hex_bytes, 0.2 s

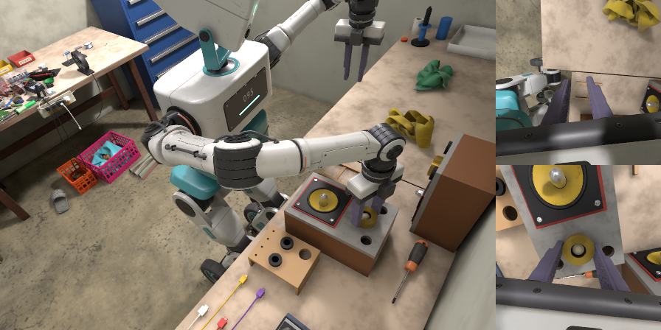R 220 711 467, 0 100 0, 87 0 50, 57. L 267 557 888, 0 100 0, 89 0 -45, 31. Base. Camera 853, -9 72 69, 99 12 0

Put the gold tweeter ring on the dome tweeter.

7FD7FD7F78017FCDB3997800800800800800800C15800800800
